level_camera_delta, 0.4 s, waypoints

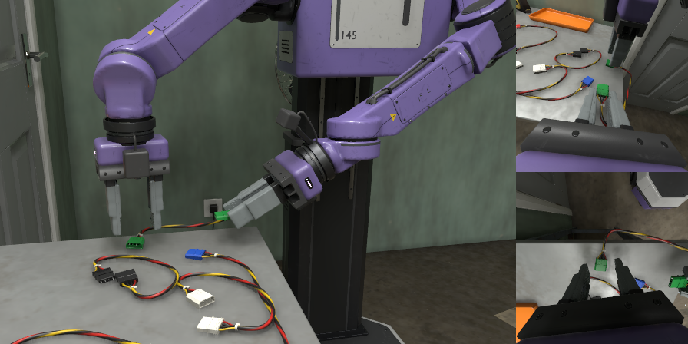R -175 277 681, 0 100 0, 92 0 38, 46. L -30 269 696, -84 50 -23, -26 0 97, 22. Camera 1115, 0 28 96, 100 -1 0

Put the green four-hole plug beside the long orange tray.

R544482500501412500490 L500500500500500500478
